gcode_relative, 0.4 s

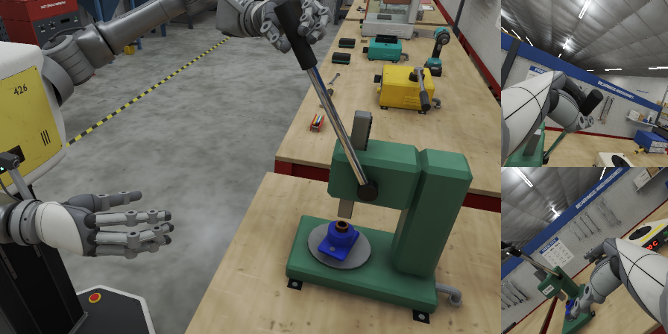R 551 -154 1185, 61 77 -16, 79 -59 18, 104, tips 9 -10 133, 25 112 135, 7 113 135, -11 113 131. L 727 34 1401, 35 -89 -28, -85 -18 -49, 19, tips 15 -31 134, 26 -63 136, 7 -69 136, -11 -43 71. Camera 830 -504 1530, -26 79 -55, 95 31 0

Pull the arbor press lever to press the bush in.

T1 G91 G1 X0.1 Y-0.4 Z-0.1
T2 G91 G1 X-8.4 Y-1.1 Z-5.8 A0.2 B-2.0 C0.0 S2.1
T2 M100 (thumb) 0.5 -13.6 -4.5
T2 M100 (index) -1.5 6.3 -2.4
T2 M100 (middle) -1.1 7.9 -2.9
T2 M100 (ring) 0.0 0.0 -2.1
